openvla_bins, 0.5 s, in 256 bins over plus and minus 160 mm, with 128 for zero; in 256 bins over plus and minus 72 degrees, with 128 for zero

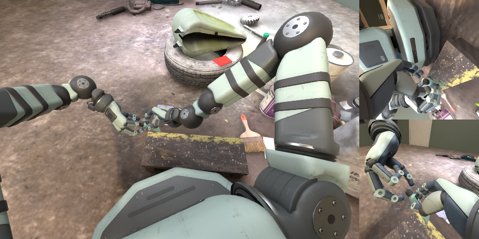R -121 22 587, -64 61 47, -37 -78 51, 15, tips 13 24 104, 19 52 105, 5 53 105, -8 36 47. L -148 17 558, 68 14 72, -29 -84 45, 33, tips 13 -17 105, 20 -62 105, 5 -62 105, -8 -34 56. Camera 737, 0 -54 -84

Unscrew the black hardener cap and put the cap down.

128 128 128 128 128 128 1 128 128 128 128 128 128 128 127 127 128 128 128 131 128 131 133 129 133 106 128 128 128 128 128 128 128 128 128 127 128 128
